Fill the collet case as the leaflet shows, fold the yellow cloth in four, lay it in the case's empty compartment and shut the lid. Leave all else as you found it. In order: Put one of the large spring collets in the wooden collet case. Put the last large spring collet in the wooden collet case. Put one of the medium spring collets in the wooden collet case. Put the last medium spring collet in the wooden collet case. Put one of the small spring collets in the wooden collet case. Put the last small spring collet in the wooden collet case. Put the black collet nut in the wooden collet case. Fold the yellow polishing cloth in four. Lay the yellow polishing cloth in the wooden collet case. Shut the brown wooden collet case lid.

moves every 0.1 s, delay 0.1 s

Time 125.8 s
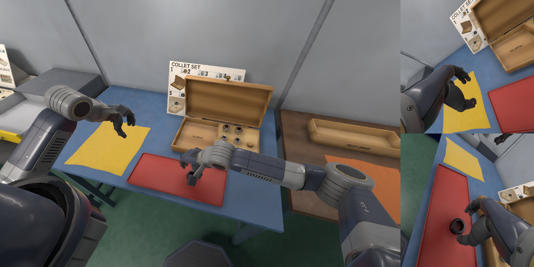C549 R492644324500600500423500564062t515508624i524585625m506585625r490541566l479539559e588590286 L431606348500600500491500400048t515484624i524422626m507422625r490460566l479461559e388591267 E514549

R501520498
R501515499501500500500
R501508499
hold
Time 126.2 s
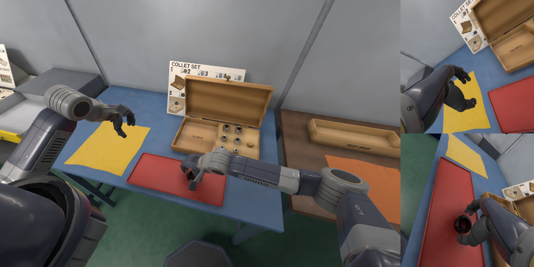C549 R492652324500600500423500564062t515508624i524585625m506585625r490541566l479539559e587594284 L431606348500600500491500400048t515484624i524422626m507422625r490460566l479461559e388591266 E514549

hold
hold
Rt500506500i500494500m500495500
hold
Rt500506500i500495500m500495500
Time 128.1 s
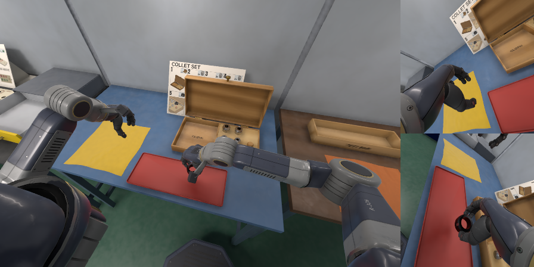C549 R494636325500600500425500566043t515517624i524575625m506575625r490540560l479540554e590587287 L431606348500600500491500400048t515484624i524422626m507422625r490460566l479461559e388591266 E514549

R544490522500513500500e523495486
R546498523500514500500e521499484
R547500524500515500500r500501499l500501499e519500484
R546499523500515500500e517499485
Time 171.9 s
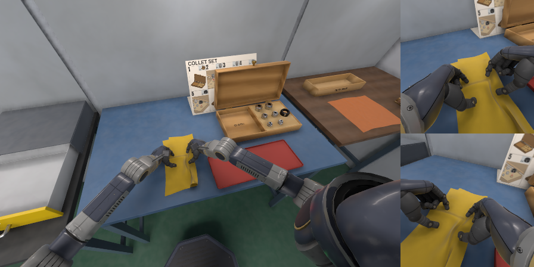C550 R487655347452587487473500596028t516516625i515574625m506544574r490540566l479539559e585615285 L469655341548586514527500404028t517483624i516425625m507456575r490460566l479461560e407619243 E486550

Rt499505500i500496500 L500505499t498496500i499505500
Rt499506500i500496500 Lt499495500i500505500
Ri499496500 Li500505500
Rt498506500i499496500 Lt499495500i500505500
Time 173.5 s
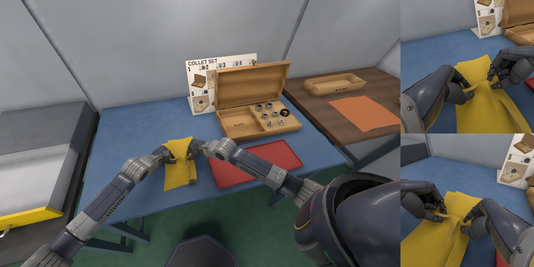C550 R487655347451586487474499596002t516533625i516557626m506544574r490540566l479539559e585615285 L469655342548586514527500404000t517465625i516444626m507456575r490460566l479461560e408619243 E486550

Lt500478492i504522491m500500497r500500497l500500497
Rt498506499i500501500 Lt502470486i506529486
Rt498507499 Lt501471487m500500497r500500497l501500497
R500505500t497507499i499501500 Lm500500497r500500497
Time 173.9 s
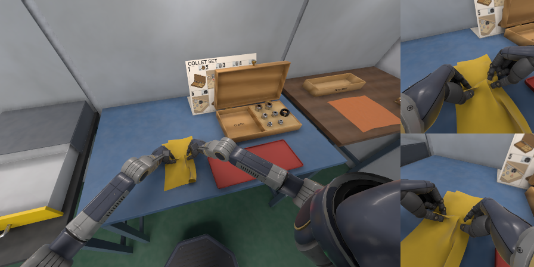C550 R487655347451586487473500596000t518536625i516558625m506544574r490540566l479539559e585615285 L469655342548587513527500404000t517463625i517448625m507456572r490460564l479461557e407619244 E486550

Lm500500497l501499498
Rt497508499 L500506499m500500497r500500497l500500498
Lm500500497l500500498
Rt497507499i500501500 Lm500500497r500499497l500500498
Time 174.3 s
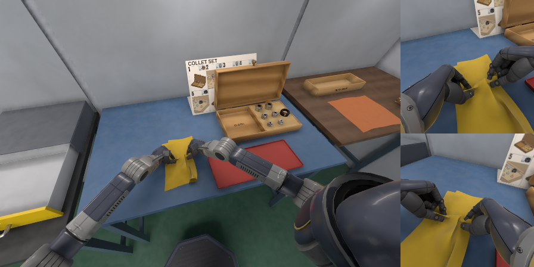C550 R487655347452586487473500596000t518540626i516559625m506544574r490540566l479539559e585615285 L469655341548586513527500404000t517463625i517448625m507456568r490460560l479460554e408619243 E486550

R500506500t498511496i501492498r500500499 L500506500m500500497l500499498
Rt499521490i503482493m500500497r500500497l500500498 Lm500500497r500499498
Rt501532485i506471487l501500497 Lr500499498l500499499
Rm500500497r500500497 Lm500499498l500499499
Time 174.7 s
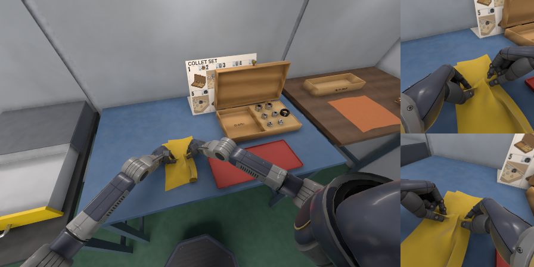C550 R487655347451586487473500596000t518543625i516558625m506544573r490540565l479539559e585615285 L469655342548586513527500404000t517463625i517448625m507456565r490459557l479460552e408619244 E486550

R501505499i505473488m500500497r500500497l501501497 Lr499499499
Rm500500497r500500497 Lr499498499
Rm500500497r500500497l500500498
R500506499i505473487m500500497r500500497l500500498
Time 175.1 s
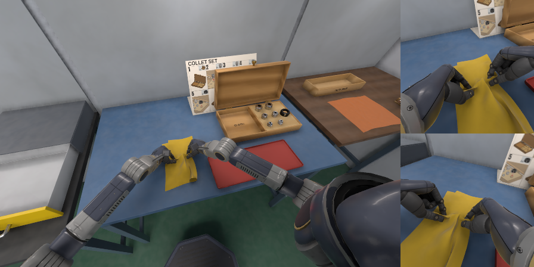C550 R487655347451586487474499596000t518544625i516558625m506544569r490540561l479540555e585615285 L469655342548586513527500404000t517463625i517448625m507455563r490457556l478459551e408619244 E486550

Rm500500497l500500498
Rm500500497r500501498l500501498
Rm500500497
Rr500501499l500501499
Rm500501498r499501499l500501499
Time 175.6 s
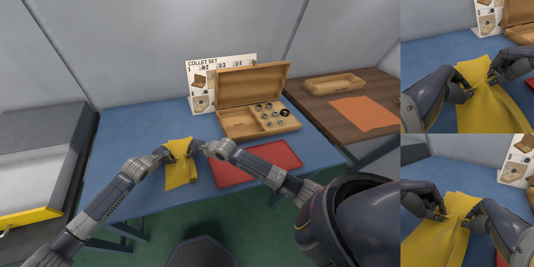C550 R487655347451586487474499596000t518544625i516558625m506544564r490541557l479541552e585615285 L469655342548586513527500404000t517463625i517448625m507455563r490457556l478459551e408619244 E486550

R500502501 L500502501
R499493504r500501499 L499493505
R498481510r500502499 L496481510
R496467516t500525489i504478490 L495468515t500476490i504521490
R496462522t498516494i502486495l500500499e498478532 L493462521t499484495i502513495l500499500e487479530
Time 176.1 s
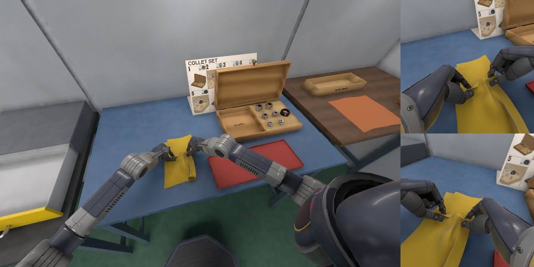C550 R487652348452587486474500596000t518544625i516558625m506545563r490542556l478542551e585613287 L468652343548587513527499404000t517463625i517448625m507455563r490457556l478459551e406618246 E486550

R494464527t498515494i502487495e495475535 L492463527t499486495i502512495e487474534
R492468532e490475534 L490467532t499485495e491474534
R490472535e486475533 L490471535e495474533
R489473536 L490474536e499474532
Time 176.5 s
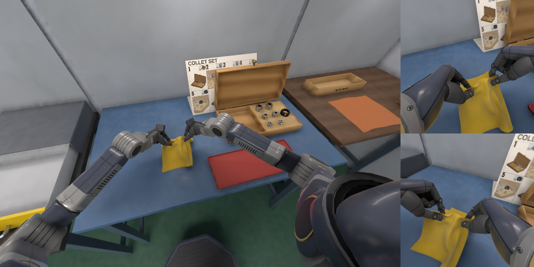C550 R484636361452587486473501596000t518543625i516558625m506545563r490543556l478542550e583603301 L464636355548587513527500404000t517463625i516448625m507455563r490457556l478458551e402607260 E486550

R489474537 L490474537e502474531
R490474537t499518493i503485494 L490474537t499484495i502514495e504475529
R490474536t499521492i503482493 L490474536t500481493i503517493e507475528
R491476533 L490476533t500478491i504520491e509477525
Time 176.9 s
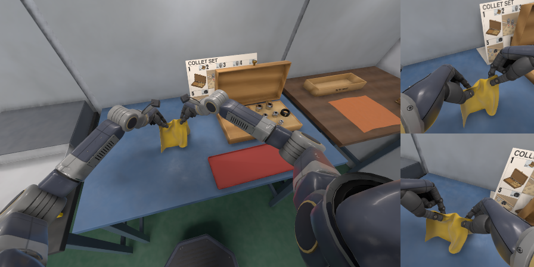C550 R479625377452587486473501596000t518543625i516558625m506545563r490543556l478542550e575592314 L460625372548587512526499404000t517463625i516447625m507455563r490457556l478458551e402596273 E486550

R493482527t498516494i502486495 L492481527t499483494i502514494e509481520
R495488517t499519492i503483493 L495487517t499485495i501513495
R498493507t498515494i502487495 L498493507
hold
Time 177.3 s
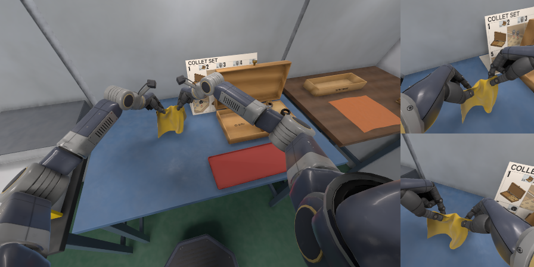C550 R476616389452587486473501596000t518544625i516558625m506545563r490543556l478542550e567584320 L457616384548587512526499404000t517463625i516448625m507455563r490457556l478458551e405587281 E486550

hold
hold
hold
hold
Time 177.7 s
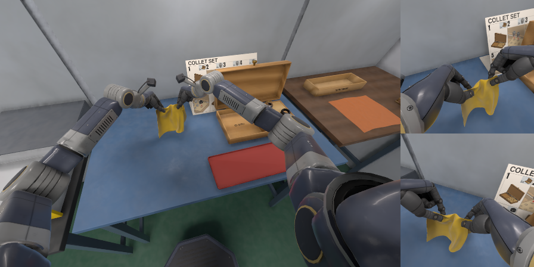C550 R476616390452587487473500596000t518544625i516558625m506545563r490543556l478542550e567584320 L456616385548587513527500404000t517463625i517448625m507455563r490457556l478458551e405587282 E486550

hold
L500500498
R501500498
hold
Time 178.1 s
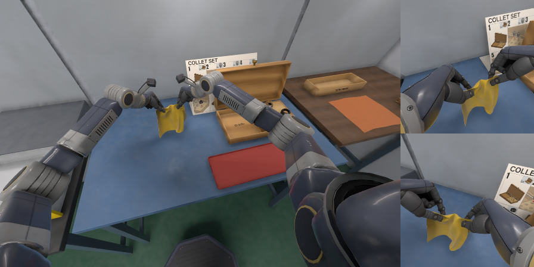C550 R476616390452587487473500596000t518544625i516558625m506545563r490543556l478542550e567584320 L456616385548587513527500404000t517463625i517448625m507455563r490457556l478458551e405587282 E486550

hold
hold
hold
hold
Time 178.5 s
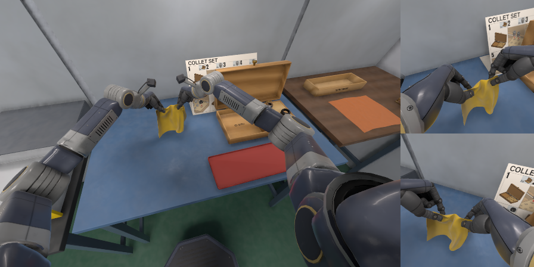C550 R476616390452587487473500596000t518544625i516558625m506545563r490543556l478542550e567584320 L456616385548587513527500404000t517463625i517448625m507455563r490457556l478458551e405587282 E486550

hold
hold
hold
hold
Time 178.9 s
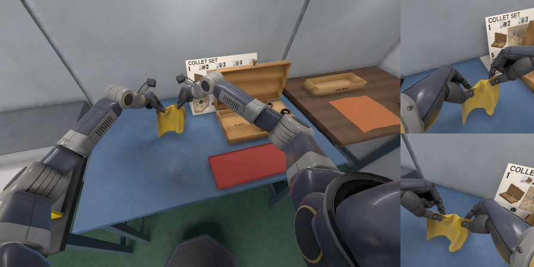C550 R476616390452587487473500596000t518544625i516558625m506545563r490543556l478542550e567584320 L456616385548587513527500404000t517463625i517448625m507455563r490457556l478458551e405587282 E486550

hold
hold
hold
hold
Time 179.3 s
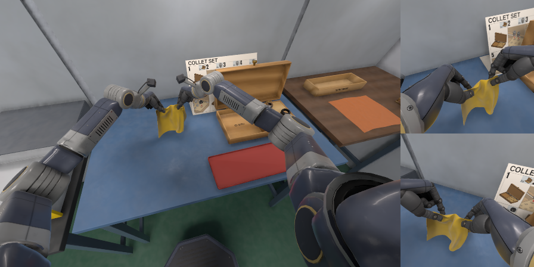C550 R476616390452587487473500596000t518544625i516558625m506545563r490543556l478542550e567584320 L456616385548587513527500404000t517463625i517448625m507455563r490457556l478458551e405587282 E486550

R501509493 L501509493
R503519486 L503519486
R507526477501500500500 L506526476501500500500
R509529468503500500500 L508529468503500501500
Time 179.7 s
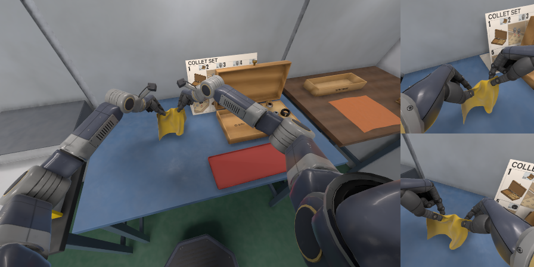C550 R476620387452587487474500596000t518544625i516558625m506545563r490543556l478542550e569587318 L457620382548587513527500404000t517463625i517448625m507455563r490457556l478458551e405590279 E486550

R510526461504500501500e522526475 L510526461504500501500e493527470
R511521458504500501500 L511522457504500501500
R512520457504500501500 L511520457504500501500
R512521457504499501500t499518493i503484494 L512521457504501501500t500481493i503516493
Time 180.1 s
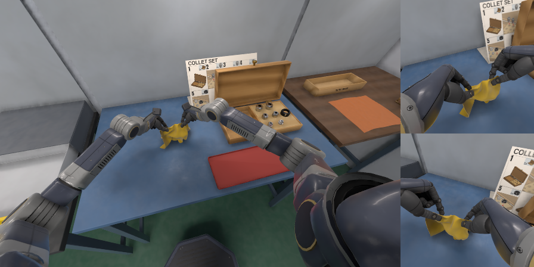C550 R481632372451587492474495596000t518544625i516558625m506545563r490543556l478542550e578599307 L461632366547587518527505404000t517463625i517448625m507455563r490457556l478458551e402603266 E486550

R511522458503499501500t499520492i503481493e514527460 L512523458503501501500t500478492i503519492e508528460
R511524459503500501500t500523490i504479491e512524458 L511524459503500501500t500480493i503517493e511525459
R511525460503500501500t500526488i505476489 L510525460503500501500t499483494i502514494
R510524461502499500500t500529487i505474488 L510524462502501501500i501515494
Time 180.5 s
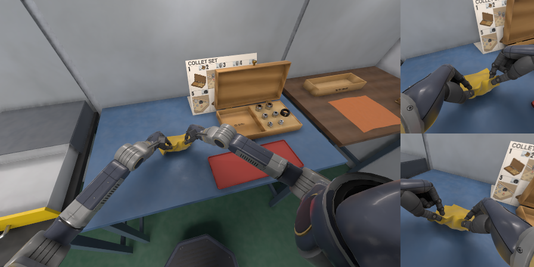C550 R486642354450586497474488596000t518544625i516558625m506545563r490543556l478542550e585613288 L466642348545586523527511404000t518463625i518448626m507455563r490457556l478458551e406617247 E486550

R508520468501499500500t500530486i505473487 L509520468501500501500t499484494i501514494
R506515477501500500500t500527488i505475489 L507515477501500501500t499482494i501515494
R503508488t500524489i504477490 L504508488
Rt499517493i503484494 Lt499484494i501514494
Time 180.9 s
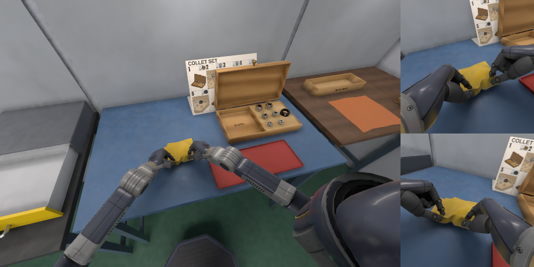C550 R489651341449586499474485595000t518545625i516558625m506545563r490543556l478542550e587619271 L470651335544586526527515405000t518463625i518448626m507455563r490457556l478458551e414624230 E486550

Rt498515494i502486495
Lt499484494
hold
hold
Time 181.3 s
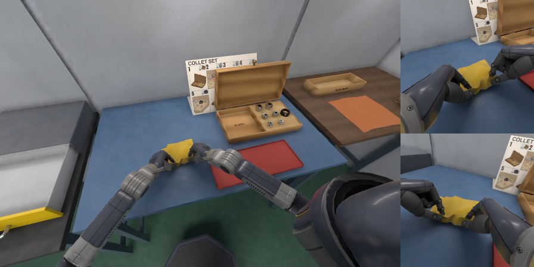C550 R490652340449586499474486595000t518544625i516558625m506545563r490543556l478542550e587619270 L470652334544586525526515405000t517463625i517448626m507455563r490457556l478458551e414624229 E486550

R499491505 L498491505
R497482512 L496482512e492495518
R495473519 L494473519e487491528
R494467525e498486536 L493466524e485486535
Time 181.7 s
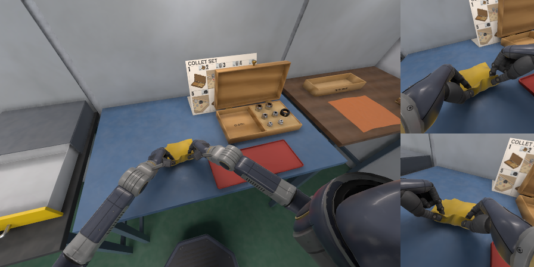C550 R489648343449586499474486595000t518544625i516558625m506545563r490543556l478542550e586619274 L469648337544586525526515405000t517463625i517448626m507455563r490457556l478458551e412623233 E486550

R494464528e499481540 L495463528e485482540
R497464529501500501500e499479538 L497465530501500500500e487479542
R501467532502500501500e500478533 L501468533502500500500e491478542
R504471535503501501500e500477529 L505470535503500500500e496476541
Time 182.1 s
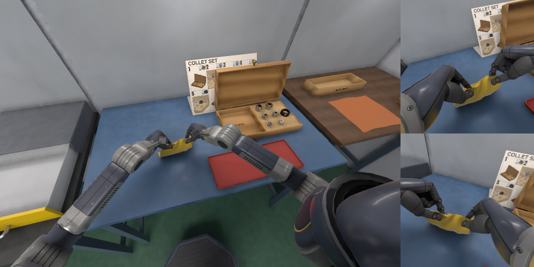C550 R487633355449586499473486595000t518544625i516558625m506545563r490543556l478542550e586611290 L467633349544586525526515405000t517463625i517448626m507455563r490457556l478458551e406616250 E486550

R508475537503501501500 L508474537503501500500t500482494i503516494
R511478538503501501500 L510478538503501501500t500479492i503518492
R512479538503501501500 L512480539504500501500t500477491i503521491
R513480538503501501500 L513481539504500500500t500474489i502524488
